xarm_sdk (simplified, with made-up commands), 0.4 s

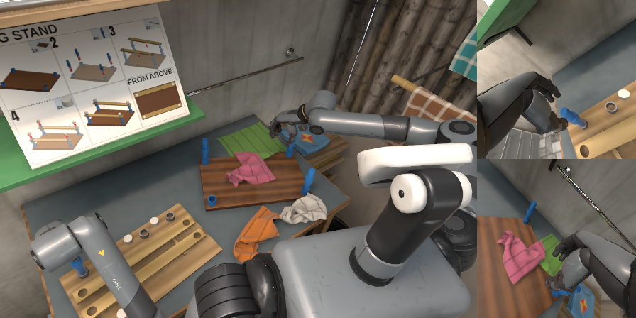R 659 -107 991, 1 0 -100, 82 57 1, 46, tips 17 16 123, 26 78 124, 6 78 124, -15 78 121. L 368 573 962, 8 4 -100, -86 -51 -9, 46, tips 16 -15 123, 26 -78 125, 6 -78 124, -15 -78 121. Base. Camera -116 283 1730, 67 -20 -71, -23 -97 7
right.set_servo_cartesian([658.8, -106.7, 990.8, 179.6, 0.1, 124.8])
right.set_gripper_position(407)
right.move_thumb(16.8, 15.5, 123.4)
right.move_index(26.4, 77.7, 124.3)
right.move_middle(5.6, 78.2, 124.4)
right.move_ring(-15.4, 78.3, 121.1)
left.set_servo_cartesian([367.8, 573.1, 962.2, -174.7, -0.1, -59.5])
left.set_gripper_position(411)
left.move_thumb(16.4, -14.9, 123.1)
left.move_index(26.4, -77.8, 124.7)
left.move_middle(5.6, -77.9, 124.4)
left.move_ring(-15.4, -78.1, 121.2)
base.move(0.0, 0.0, 0.0)

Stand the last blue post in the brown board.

right.set_servo_cartesian([658.7, -106.9, 990.8, 179.6, 0.1, 124.8])
right.set_gripper_position(405)
right.move_thumb(16.9, 15.6, 123.4)
right.move_index(26.3, 78.2, 124.3)
right.move_middle(5.6, 78.6, 124.4)
right.move_ring(-15.5, 78.6, 121.1)
left.set_servo_cartesian([369.0, 572.8, 955.1, -174.5, -0.1, -59.5])
left.set_gripper_position(414)
left.move_thumb(16.5, -14.4, 123.1)
left.move_index(26.2, -77.9, 124.4)
left.move_middle(5.6, -77.8, 124.4)
left.move_ring(-15.7, -78.2, 121.2)
